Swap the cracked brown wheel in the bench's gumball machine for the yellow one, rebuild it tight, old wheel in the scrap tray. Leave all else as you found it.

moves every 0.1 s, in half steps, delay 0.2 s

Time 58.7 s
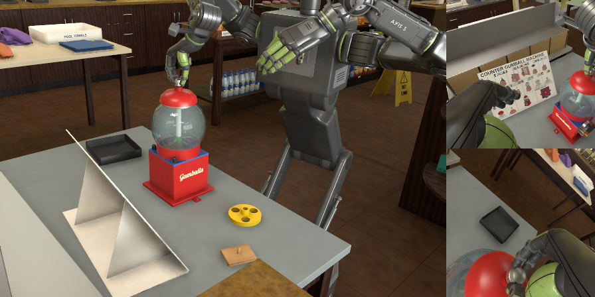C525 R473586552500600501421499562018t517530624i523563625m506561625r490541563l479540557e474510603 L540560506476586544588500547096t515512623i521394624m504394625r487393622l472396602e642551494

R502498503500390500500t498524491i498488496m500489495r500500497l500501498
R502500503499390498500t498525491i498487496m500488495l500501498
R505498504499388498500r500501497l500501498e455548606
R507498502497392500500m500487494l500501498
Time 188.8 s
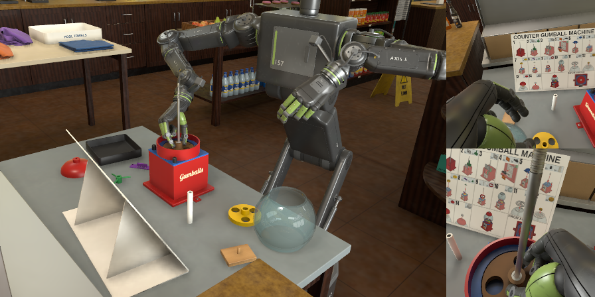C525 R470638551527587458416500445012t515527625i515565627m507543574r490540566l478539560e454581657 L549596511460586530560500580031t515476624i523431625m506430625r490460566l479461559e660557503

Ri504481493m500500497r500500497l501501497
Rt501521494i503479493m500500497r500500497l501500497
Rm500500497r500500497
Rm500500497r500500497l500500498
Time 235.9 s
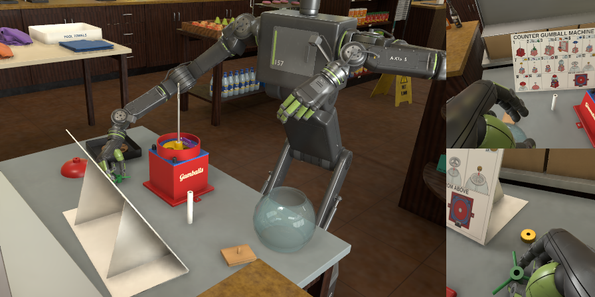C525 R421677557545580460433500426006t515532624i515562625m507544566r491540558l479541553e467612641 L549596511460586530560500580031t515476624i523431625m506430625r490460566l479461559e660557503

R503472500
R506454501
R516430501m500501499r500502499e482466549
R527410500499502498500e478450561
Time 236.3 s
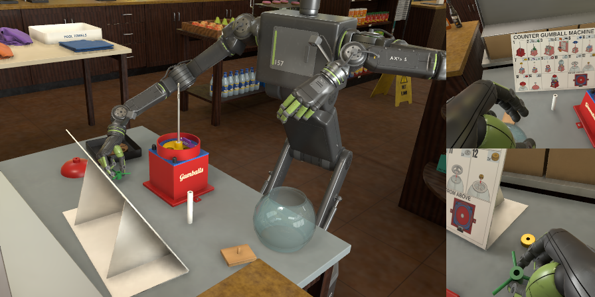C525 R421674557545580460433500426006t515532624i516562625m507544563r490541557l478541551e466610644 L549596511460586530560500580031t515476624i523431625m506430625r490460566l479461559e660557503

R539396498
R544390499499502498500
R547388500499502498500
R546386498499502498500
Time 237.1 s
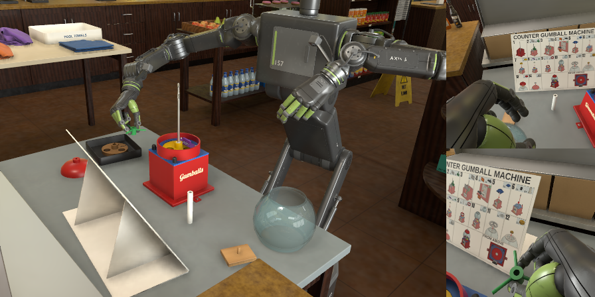C525 R435629557542581458430500428006t515532624i516562625m507545562r490543556l478542551e459586665 L549596511460586530560500580031t515476624i523431625m506430625r490460566l479461559e660557503

R544388499500502497500
R544388499499502498500
R550390500499502498500
R559398498499502498500
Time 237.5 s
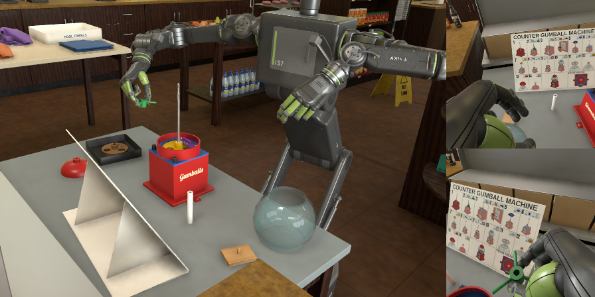C525 R444604556542580457428500430006t515532624i516562625m507545562r490543556l478542551e457576669 L549596511460586530560500580031t515476624i523431625m506430625r490460566l479461559e660557503

R574410499499502498500
R582428499500502500500
R564466499500502500500
R540500500
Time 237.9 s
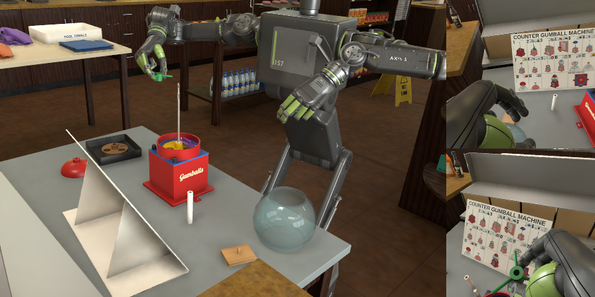C525 R456585556541580456427500432006t515532624i516562625m507545562r490543556l478542551e456572668 L549596511460586530560500580031t515476624i523431625m506430625r490460566l479461559e660557503

R518510501
hold
hold
hold
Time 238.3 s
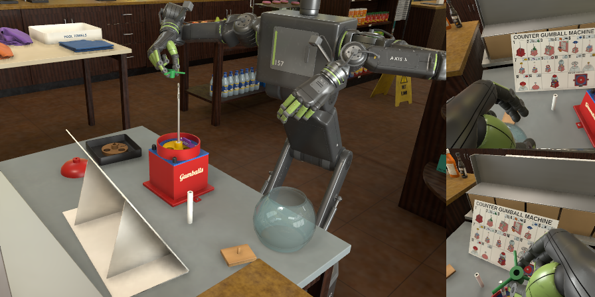C525 R465582556540580455426500433006t515532624i516562625m507545562r490543556l478542551e455573666 L549596511460586530560500580031t515476624i523431625m506430625r490460566l479461559e660557503

R512500493500494497500e496504488
R524504485502488493500e492512479
R526504481501486492500e492518469
R522504483500488493500
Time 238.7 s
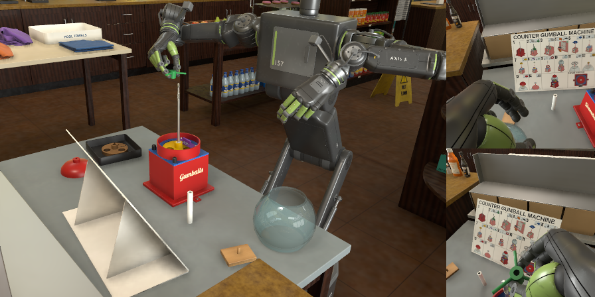C525 R467582555543579457428501430006t515532624i516562625m507545562r490543556l478542551e455573665 L549596511460586530560500580031t515476624i523431625m506430625r490460566l479461559e660557503

R514504492t502511497
R507504500
R504504502
R501504502
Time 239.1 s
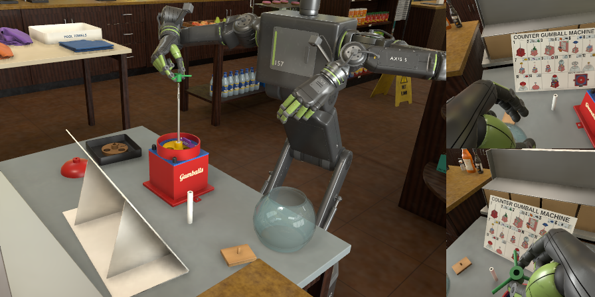C525 R471584552549578461433504426006t515532624i516562625m507545562r490543556l478542551e454576660 L549596511460586530560500580031t515476624i523431625m506430625r490460566l479461559e660557503

hold
R501502502
R501504502
R501506502
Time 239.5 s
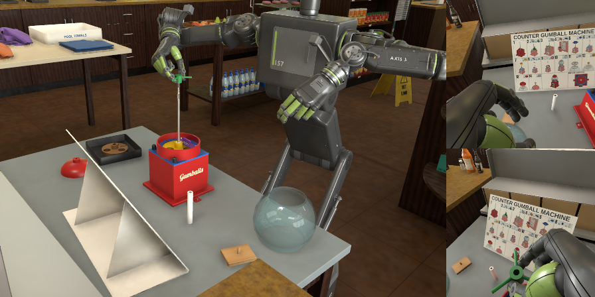C525 R471585552549578460433504426006t516532624i516562625m507545562r490543556l478542551e454577661 L549596511460586530560500580031t515476624i523431625m506430625r490460566l479461559e660557503

R501508502500498500500
R502510503
hold
R501500502
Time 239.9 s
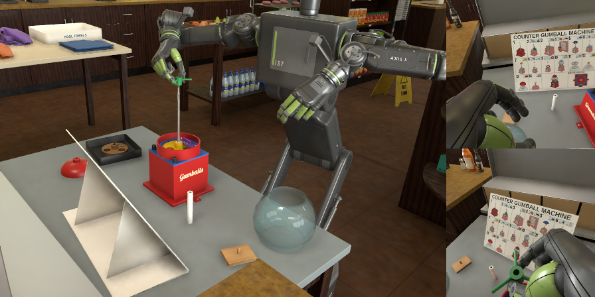C525 R471586552549578461434504425006t516532624i516562625m507545562r490543556l478542551e454577661 L549596511460586530560500580031t515476624i523431625m506430625r490460566l479461559e660557503

hold
hold
R503512500
R503524500
R502520503
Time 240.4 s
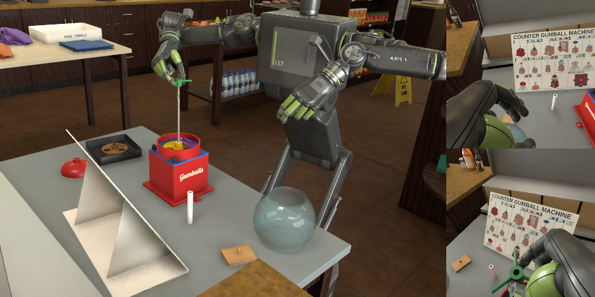C525 R471587552549578461434504425006t516532624i516562625m507545562r490543556l478542551e454577662 L549596511460586530560500580031t515476624i523431625m506430625r490460566l479461559e660557503

R502510503
R501506502
R501506502
R501506502
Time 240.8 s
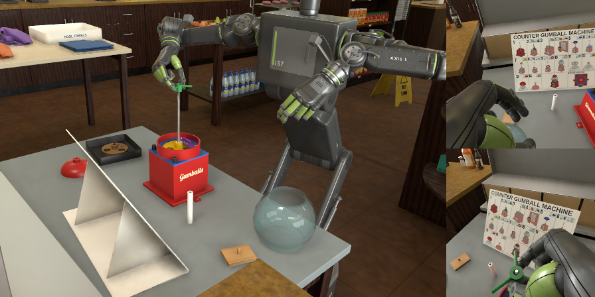C525 R471592552549578461434504425006t516532624i516562625m507545562r490543556l478542551e455577663 L549596511460586530560500580031t515476624i523431625m506430625r490460566l479461559e660557503

R501506502
R501506502
R501504502
hold
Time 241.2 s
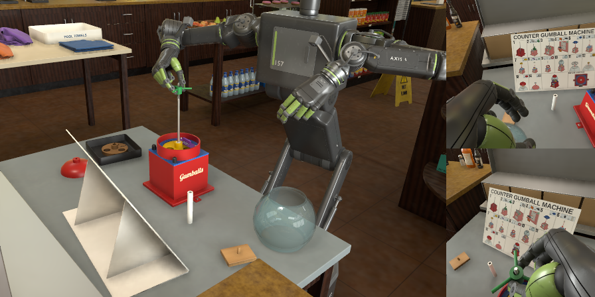C525 R471594552549578461434504425006t516532624i516562625m507545562r490543556l478542551e455577663 L549596511460586530560500580031t515476624i523431625m506430625r490460566l479461559e660557503

hold
hold
R501506502500498500500
R501512502497496500500
R501512502497496500500
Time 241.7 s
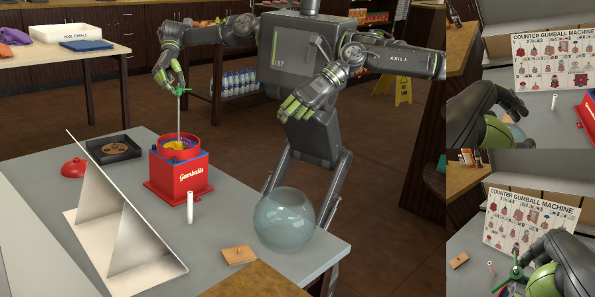C525 R471594552549578461434504425006t516532624i516562625m507545562r490543556l478542551e455578664 L549596511460586530560500580031t515476624i523431625m506430625r490460566l479461559e660557503

R501508502
R503504500
R503502500
R504500502
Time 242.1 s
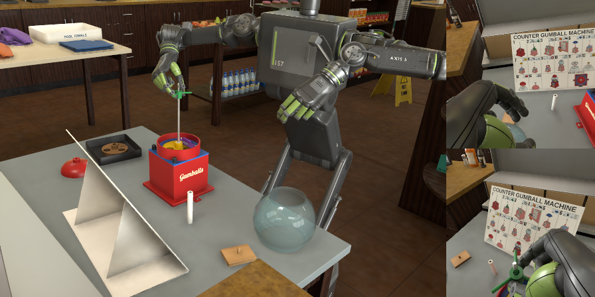C525 R471597552550577461436504423006t516532624i516562625m507545562r490543556l478542551e456578665 L549596511460586530560500580031t515476624i523431625m506430625r490460566l479461559e660557503

R502500503
R501500504
R500502503
R501504502
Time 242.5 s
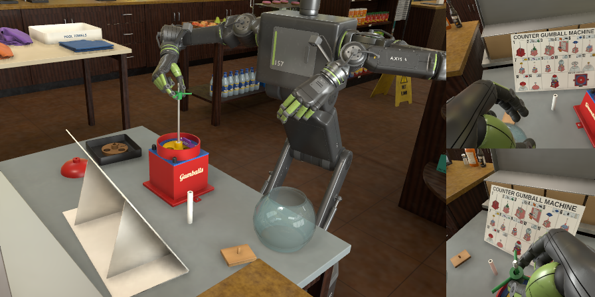C525 R471598552550577461436504423006t516533624i516562625m507545562r490543556l478542551e456578665 L549596511460586530560500580031t515476624i523431625m506430625r490460566l479461559e660557503

R503512500
R503532500
R501552502
R502570503
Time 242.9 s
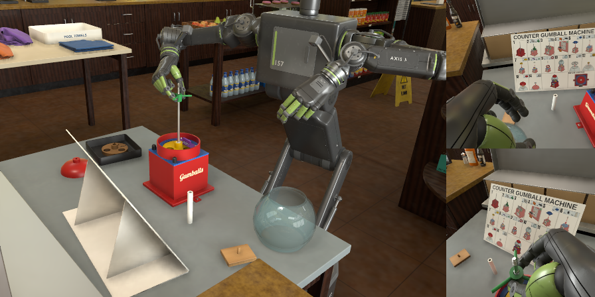C525 R471600552550577461436504423006t516533624i516562625m507545562r490543556l478542551e456578665 L549596511460586530560500580031t515476624i523431625m506430625r490460566l479461559e660557503

R502580503
R502584503
R502584503
R502574503
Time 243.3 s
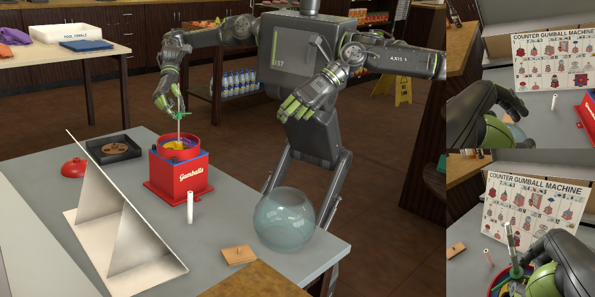C525 R471617552551577461436504424006t516533624i516562625m507545562r490543556l478542551e458581667 L549596511460586530560500580031t515476624i523431625m506430625r490460566l479461559e660557503

R502562503500500500500
R502544503
R502528503
R502514503
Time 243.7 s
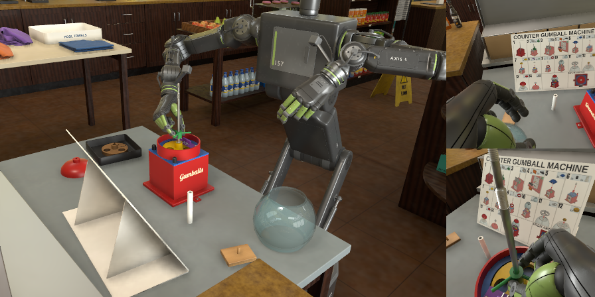C525 R471631552551577461436504424006t516533624i516562625m507545562r490543556l478542551e460587667 L549596511460586530560500580031t515476624i523431625m506430625r490460566l479461559e660557503

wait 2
Rt501507498i501491497
R501498502t500502499i500497499
Rt500499500i500501500
Rt500497500i500503500
Rt500495500i500505500
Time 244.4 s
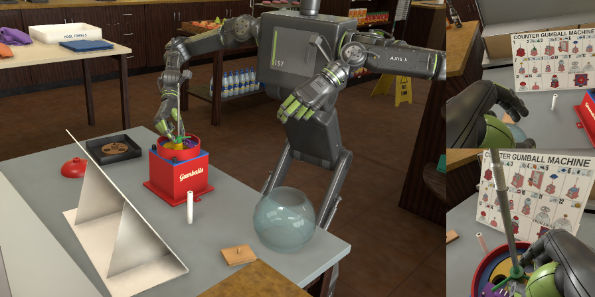C525 R471635552551577461436504424007t516533624i516563625m507545562r490543556l478542551e460589667 L549596511460586530560500580031t515476624i523431625m506430625r490460566l479461559e660557503

R501496502t500489500i500509500m500499505r500498504l500498504
Rt499491500m500498507r500499504l500499503
Rt499494501i499504500m500499508r500498507l501498506
Rt499497501m499500506
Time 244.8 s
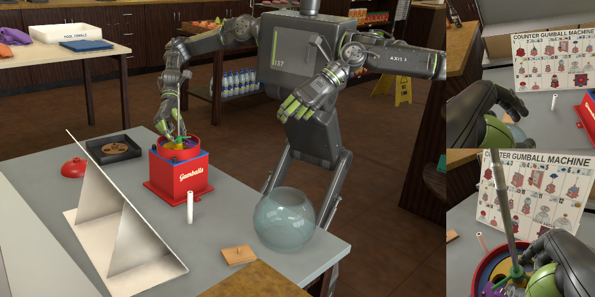C525 R471635552551577461436504424017t516525624i516571625m507544565r490542558l478540553e460589667 L549596511460586530560500580031t515476624i523431625m506430625r490460566l479461559e660557503

Rm499500505r500500504l500500503
R495486506t499497500m500500502r500500502l500500502 L493504500499500498500
R480466517m500500502r500500502l500500502 L477514500498500497500
R468448527 L456530498492498493500e437490462
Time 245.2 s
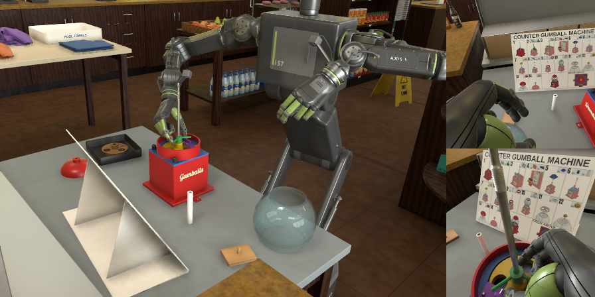C525 R471634552551577461436504424021t515522624i515573625m506543573r490541564l478540558e460589667 L549596511460587530560500580031t515476624i523431625m506430625r490460566l479461559e660557503

R458438531r500500502 L434546495490498490500e406496451
R455434534t500501500 L418556491488500487500e383506450
R454436539 L411562492486500485500e367510459
R454440549502500503500 L410564493485498486500
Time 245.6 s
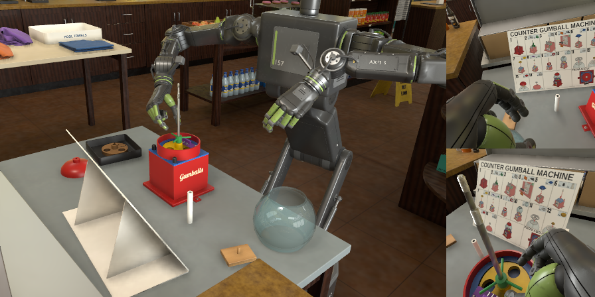C525 R464623558551577461436504423023t515520624i515573625m506543574r490541566l478539559e459578671 L538604510465590525560501580031t515476624i523431625m506430625r490460566l479461559e646556496

R452440566503498508500 L410564493485498486500
R449442578506498511500 L410564493486500485500
R446444585507498512500 L410564493485500486500
R448446587506496511500 L411564492485498486500e379524518
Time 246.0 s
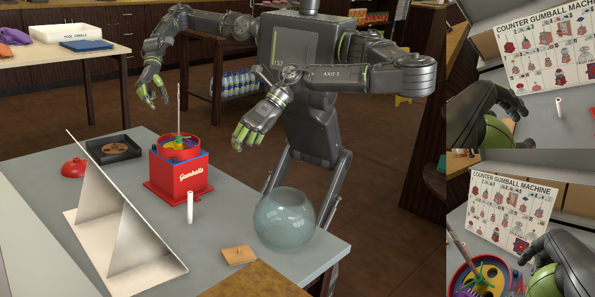C525 R454612568549579463437503423023t515521624i515573625m506543574r490541566l478539559e462558679 L520617507475595516560502580031t515476624i523431625m506430625r490460566l479461559e618560489

R449448586506496511500 L410564490485498486500e382522529
R457456572504496509500 L413562490485500486500
R471468554505496506500 L423556490488500487500
R484478532504498505500 L440544493491498492500
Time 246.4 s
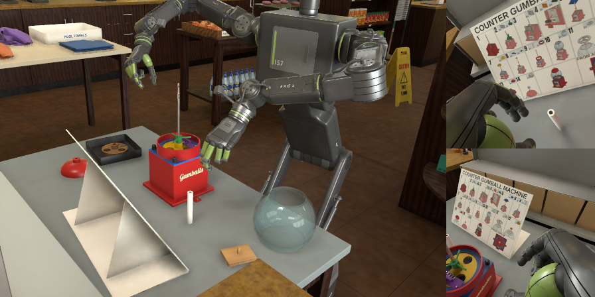C525 R441600589542585468439500421022t515521624i515573625m506543574r490541566l478539559e471541687 L498634505487599505560504580031t515476624i523431625m506430625r490460566l479461559e591565493

L461528494494498495500
R504496502 L482514496496500498500
hold
hold
